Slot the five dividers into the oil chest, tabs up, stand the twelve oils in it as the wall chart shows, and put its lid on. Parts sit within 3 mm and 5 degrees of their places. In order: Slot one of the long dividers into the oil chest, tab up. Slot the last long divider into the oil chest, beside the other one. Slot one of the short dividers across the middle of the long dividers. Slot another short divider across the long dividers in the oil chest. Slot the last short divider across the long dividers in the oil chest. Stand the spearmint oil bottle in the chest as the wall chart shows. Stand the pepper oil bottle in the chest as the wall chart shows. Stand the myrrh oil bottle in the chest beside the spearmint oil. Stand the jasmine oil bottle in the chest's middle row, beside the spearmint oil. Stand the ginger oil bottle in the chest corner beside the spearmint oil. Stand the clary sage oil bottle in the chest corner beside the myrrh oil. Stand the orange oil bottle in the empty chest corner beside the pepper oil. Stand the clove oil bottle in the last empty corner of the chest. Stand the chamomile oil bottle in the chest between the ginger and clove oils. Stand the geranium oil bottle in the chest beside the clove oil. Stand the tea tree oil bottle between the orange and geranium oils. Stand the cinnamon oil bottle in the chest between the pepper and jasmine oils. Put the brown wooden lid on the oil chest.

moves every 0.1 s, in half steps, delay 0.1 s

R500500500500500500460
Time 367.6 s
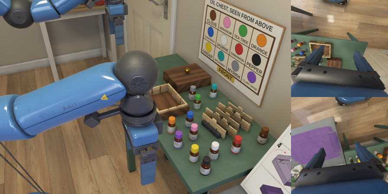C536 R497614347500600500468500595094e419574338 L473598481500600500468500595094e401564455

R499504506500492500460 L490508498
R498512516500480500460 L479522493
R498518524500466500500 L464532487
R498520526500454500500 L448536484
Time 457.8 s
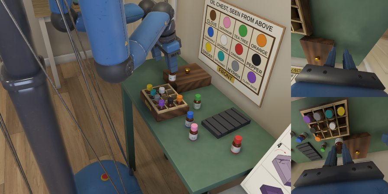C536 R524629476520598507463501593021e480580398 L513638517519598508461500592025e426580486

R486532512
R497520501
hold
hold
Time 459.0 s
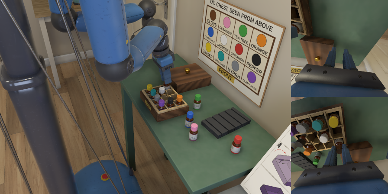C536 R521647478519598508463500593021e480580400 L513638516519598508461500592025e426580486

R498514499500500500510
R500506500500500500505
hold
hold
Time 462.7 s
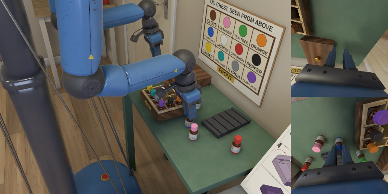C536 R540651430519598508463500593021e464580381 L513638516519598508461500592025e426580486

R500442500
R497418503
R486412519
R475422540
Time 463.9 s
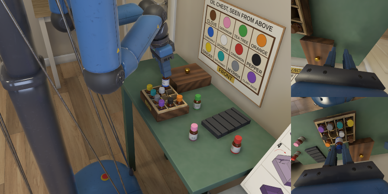C536 R518627466520598507463501593021e475581389 L513638516519598508461500592025e426580486

R479534535
R493530510
R497518501
hold
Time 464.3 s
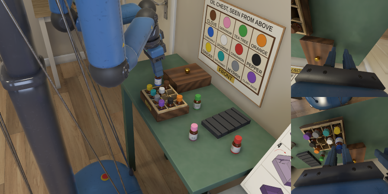C536 R512634475519598507463501593021e477581394 L513638517519598508461500592025e426580486

hold
R500498500
hold
hold
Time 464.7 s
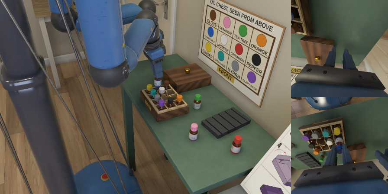C536 R512635475519598508463500593021e477581394 L513638516519598508461500592025e426580486

R500508500
R500518500
R500530500
R500542500
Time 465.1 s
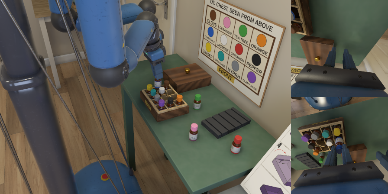C536 R512637475519598507463500593021e477581394 L513638516519598508461500592025e426580486

R500544500
R500538500
R500526500
R500514500501498498510
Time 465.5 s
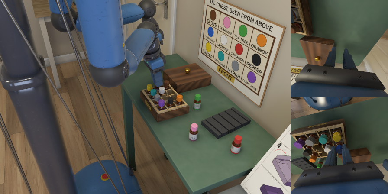C536 R512646475519598507463500593021e477581395 L513638517519598508461500592025e426580486

R500506500501498498505
R499502497500500500500
hold
R500500500
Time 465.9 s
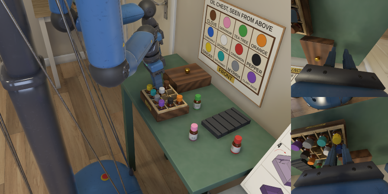C536 R512648475520598508462500593028e477581394 L513638516519598508461500592025e426580486

hold
R500496500
R500480500
R502464494500500500517
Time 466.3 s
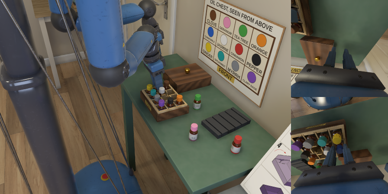C536 R512648475520598508462500593026e477581394 L513638517519598508461500592025e426580486

R513460473
R526466443
R540482412
R551496390
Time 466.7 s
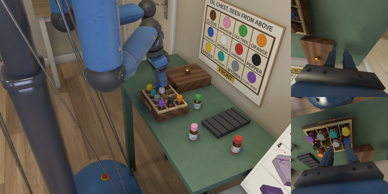C536 R516640466520598508462500592043e475581389 L513638517519598508461500592025e426580486

R556502381
R556504381
R555506383
R555504385
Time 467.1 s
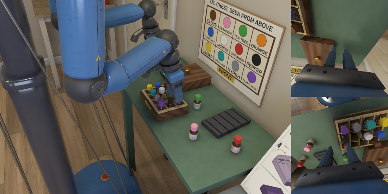C536 R529640440519598508462499592043e465579377 L513638516519598508461500592025e426580486

R550504392
R545504403
R532504430
R520502456
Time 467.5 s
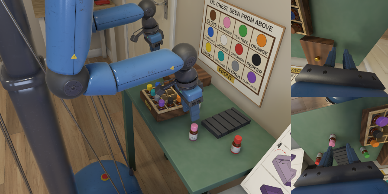C536 R539641418519598509462499592043e455578379 L513638517519598508461500592025e426580486

R510502480
R504500495
hold
hold
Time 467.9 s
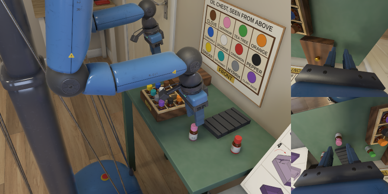C536 R541641414520598508462500592043e455578381 L513638516519598508461500592025e426580486

R498512499
R499526497
R501534498
R500536500
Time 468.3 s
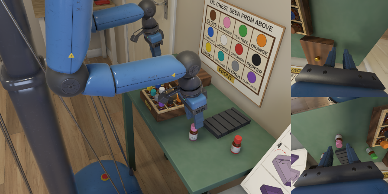C536 R540645414520598508462500593043e455578381 L513638516519598508461500592025e426580486

R500528500
R500518500500500500460
R500508500500500500460
R500502500500500500460
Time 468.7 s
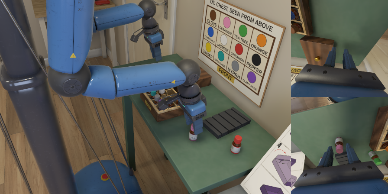C536 R541651414519598508462500593043e456578382 L513638517519598508461500592025e426580486

hold
hold
R500500500500500500472
hold
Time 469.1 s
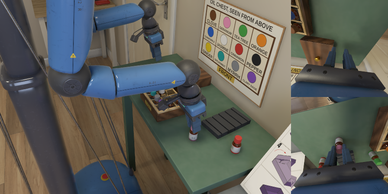C536 R541651414519598508462500593021e456578382 L513638516519598508461500592025e426580486

hold
R500498500
R500486500
R500466500
R499436502
R498414508
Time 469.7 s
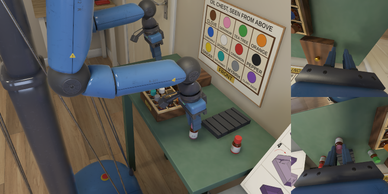C536 R541647414520598508462500593021e455578381 L513638516519598508461500592025e426580486

R491412529
R483424553
R476454585
R470484610
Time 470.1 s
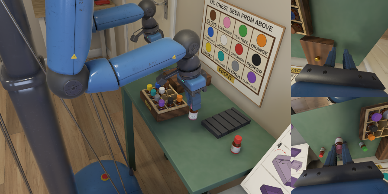C536 R539629420520598507462501593021e456578379 L513638516519598508461500592025e426580486

R466498621
R466500623
R466502621
R467504620
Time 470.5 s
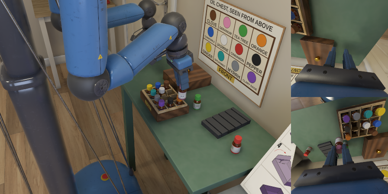C536 R532627445520598507462501593021e468580381 L513638516519598508461500592025e426580486

R470516604
R475530580
R486534546
R495532515
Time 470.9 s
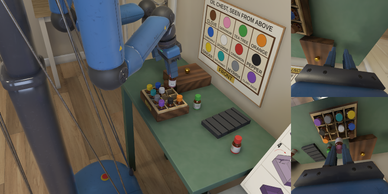C536 R525631468520598507462501593021e477581393 L513638517519598508461500592025e426580486

R499520502
hold
hold
hold
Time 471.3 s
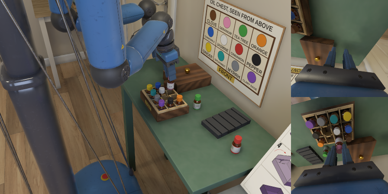C536 R525635470519598508462500593021e478581394 L513638516519598508461500592025e426580486

R500508500
R500518500
R500530500
R500542500
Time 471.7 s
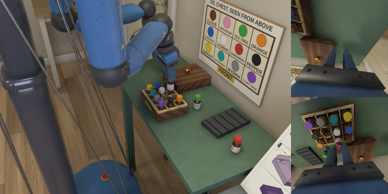C536 R525637470519598507462500593021e478581393 L513638517519598508461500592025e426580486

R498544499
R498538499
R500526500
R500514500502500501510
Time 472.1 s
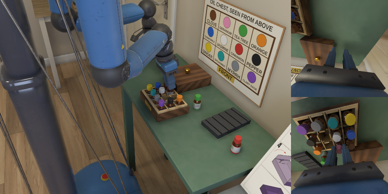C536 R524646470519598507462500593021e478581394 L513638516519598508461500592025e426580486

R500506500502500501505
R501502498500500500500
hold
R500496500500500500512 L503500499500500500517
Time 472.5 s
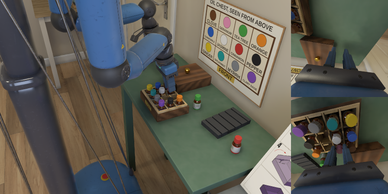C536 R525648469519598508462500593030e478581394 L513638516519598508461500592025e426580486

R500478500 L509500486
R504462495 L520502469
R520460471 L537502442
R539468441 L551504417
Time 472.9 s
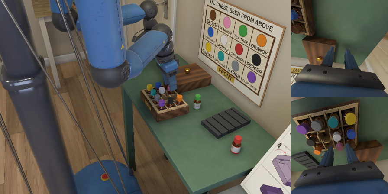C536 R525643468519598508462500592042e477581392 L516639512519598508461500592042e428581487

R558484413 L562504402
R572496397 L566504397
R578502390 L566504397
R578504390 L566506397
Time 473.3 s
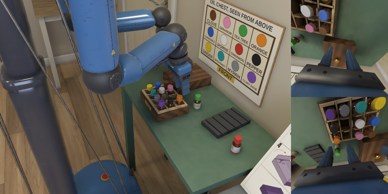C536 R537640452519598508462499593042e473581387 L528639493519598509461499592042e437581489

R576504390 L566504397498502499500
R576504392 L563504398
R578504390 L558504407
R576504390 L550502419
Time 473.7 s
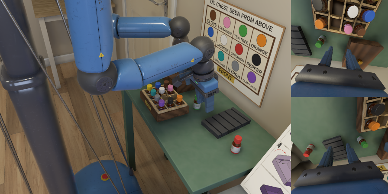C536 R554640427519598509462499592042e471581387 L542641470519598509462499593042e453579484

R572502397 L537502442
R564502409 L523500465
R547500435 L509500486
R529500461
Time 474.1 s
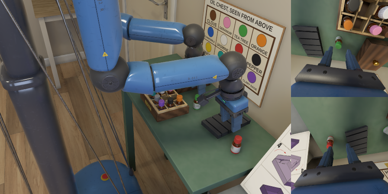C536 R569641405519598509462499592042e479581390 L551641457519598508462499593042e464575478

R514500483
hold
R501498498
hold
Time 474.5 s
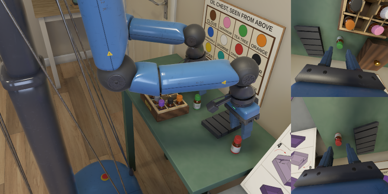C536 R573641400519598508462499592042e482580390 L551641457519598508462500593042e464575478

R500500500 L501502498
L500510500
L500522500
L500532500
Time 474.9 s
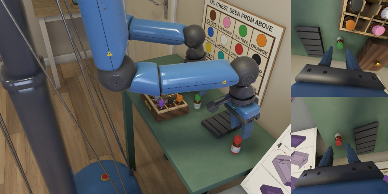C536 R573641399519598508462500593042e482580390 L551642456519598508462500593042e465575478

L500536500
L500530500
L500518500500500500460
L500508500500500500460
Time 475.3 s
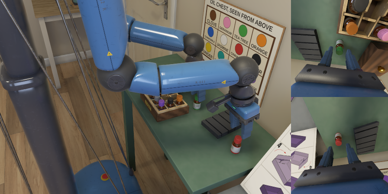C536 R573641400519598508462500593042e482581390 L551650457519598508462500593042e466574478

L500502500500500500460
hold
L498498499500500500472
hold
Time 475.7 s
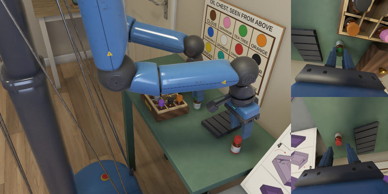C536 R573641400519598508462500593042e482580390 L551651457519598508462500593021e466574478

L500496500
L500482500
L500462500
L496428501
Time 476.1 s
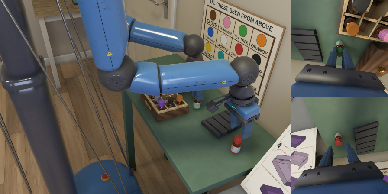C536 R573641400519598508462500593042e482580390 L551649456519598508462500593020e466574478

L487400502
L453410509500500500500
L422440515
L406482519
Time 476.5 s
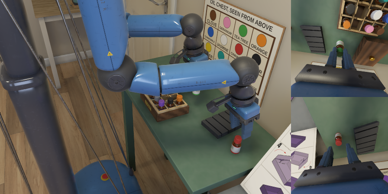C536 R574641400519598508462500593042e482580390 L546631457520598508462500593020e459577480

L409518518
L440536511
L478536504
L498524499
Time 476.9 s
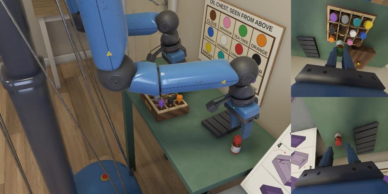C536 R573641400519598508462500593042e482581390 L529632461520598508462500593020e443580485

hold
hold
hold
L497498501
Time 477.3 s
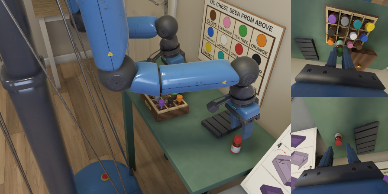C536 R574641399519598508462500593042e482580390 L529635461519598508462500593020e443580486

hold
hold
L500498500
hold
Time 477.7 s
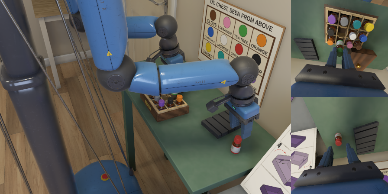C536 R573641400519598508462500593042e482580390 L528635461519598508462500593020e443580486

hold
hold
R499508497 L499508502
R499518497 L499518502
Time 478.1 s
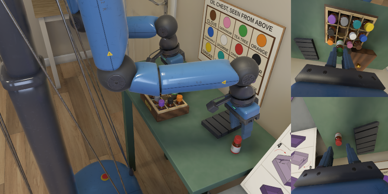C536 R573641400519598508462500593042e482580390 L528635461519598508462500593020e443580486

R499524497 L500532500
R501526498 L500542500
R500524500 L500542500
R500522500 L500538500
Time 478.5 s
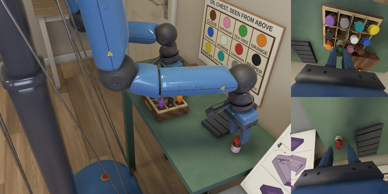C536 R573648399519598508462500593042e483580390 L528644461519598508462500593020e443580486

R500518500 L500526500
R500512500500500500460 L498514499500500500510
R500506500500500500460 L500506500500500500505
R500502500500500500460
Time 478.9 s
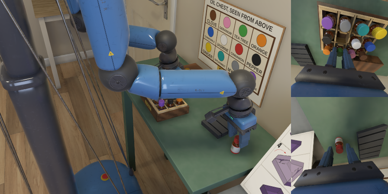C536 R573651399519598508462500593042e483580390 L528648461519598508462500593021e443580485

hold
R500498500500500500471
hold
R500496500 L498496499
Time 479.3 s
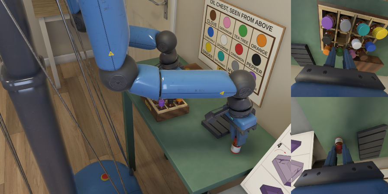C536 R573651399519598508462500593021e483580390 L529648461519598508462500593025e443580485

R500482500 L498482499
R498462499 L501466504500498500521
R497430503 L511460526500486500500
R491404510 L521464553500472500500
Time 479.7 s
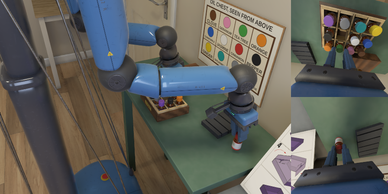C536 R573645399519598508462500593021e483580390 L529643462519598508460500592025e443580486

R472410531 L532480579500458500500
R449434555 L541494599500448500500
R429466579 L544500608500442500500
R415490593 L543502610502442501500
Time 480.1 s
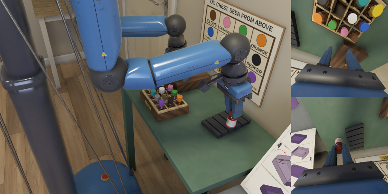C536 R563627410519598508462500593021e474581389 L538640484514598514428500569046e450579487

R409500597 L541502603502446501500
R409502597 L537500591501452498500
R409502597 L525500567501468498500
R409502597 L515500540502484501500
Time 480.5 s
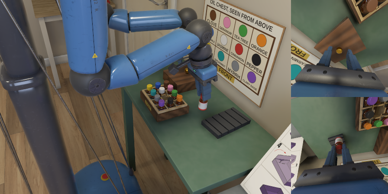C536 R546627429520598507462501593021e467580385 L545640502509598518409501542046e459577489

R407500597 L507500517
R410502595 L503498505
R419516586
R434530570
